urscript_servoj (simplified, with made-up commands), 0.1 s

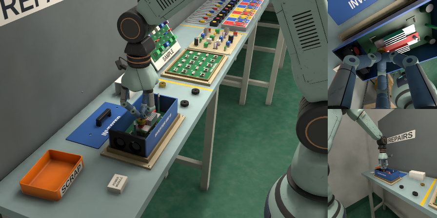R joints -1 7 111 0 51 147, 406 5 92, -1 0 -100, -83 -55 0, 1, tips 0 -10 144, 7 2 144, -7 2 144. Torso joints 148. Base. Camera 48 700 613, 33 -77 -54, -92 -39 0
servoj([-0.0108, 0.1276, 1.9412, 0.0027, 0.8814, 2.5625])
rq_move(254)
set_thumb([0.000, -0.010, 0.144])
set_index([0.007, 0.002, 0.144])
set_middle([-0.007, 0.002, 0.144])
set_torso([0.148])
set_base([0.000, 0.000, 0.0000])

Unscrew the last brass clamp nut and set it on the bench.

servoj([-0.0134, 0.1393, 1.9471, -0.0040, 0.8668, 2.8835])
rq_move(246)
set_thumb([0.000, -0.012, 0.145])
set_index([0.009, 0.004, 0.145])
set_middle([-0.010, 0.004, 0.145])
